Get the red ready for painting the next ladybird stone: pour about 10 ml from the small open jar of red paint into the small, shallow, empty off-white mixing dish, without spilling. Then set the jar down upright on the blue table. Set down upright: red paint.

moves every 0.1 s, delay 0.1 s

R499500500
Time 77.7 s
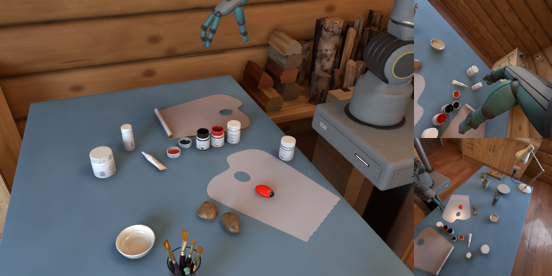C535 R511566447500600500405500468081t513490603i518589604m503590605e611508442

R499501501500501500500t500506501i500494501m500494500
R499502501499503499500t500511501i500489501m500488500
R500505502498506499500t500511501i500488501m500488500
R500508504497511499500t500502500i500497500m500501500
R501512506496515499500t500511501i500494501m500498500
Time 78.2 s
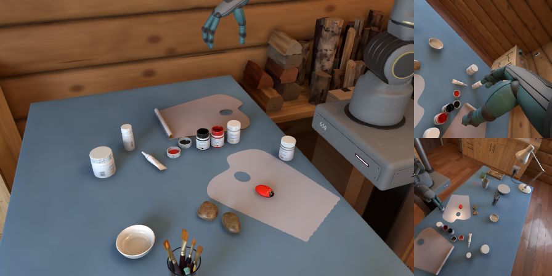C535 R511567447501600499404500472066t513500605i518578606m503579605e611508442

R501516508494518499500t500502500i500498500m500497500
R502521509493520500500t500503500m500495500
R502524509493522500500t500500499i500499499m500495500
R503527509494522500500t500509500i500495500
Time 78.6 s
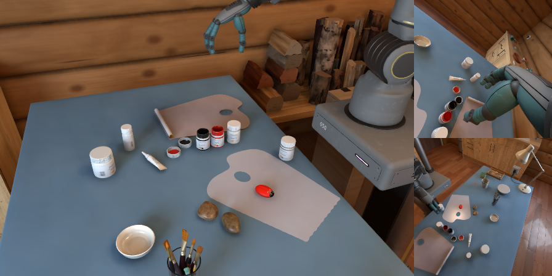C535 R512573449500600491400500494060t513504605i518575606m503577605e612508442

R503529509494522500500t501523498i500487500m500492499
R503532510493522501500t500504500i500497500m500498500
R504534510493521501500t500493500i500504500m500501500
R504537511494521502500
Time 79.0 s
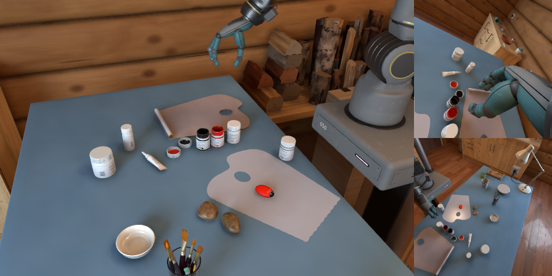C535 R513583452497599484402500520041t513516604i518567606m503571605e612508442

R504539511494522502500
R504540510494522503500
R504542509494522503500
R503543508494521504500
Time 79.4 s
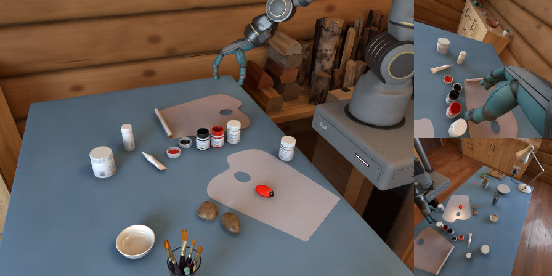C535 R514597456489597478411500545056t513505605i518574606m503574605e608508441

R502545507495521504500
R501546506495521505500
R500547506495522505500
R498544503495521505500
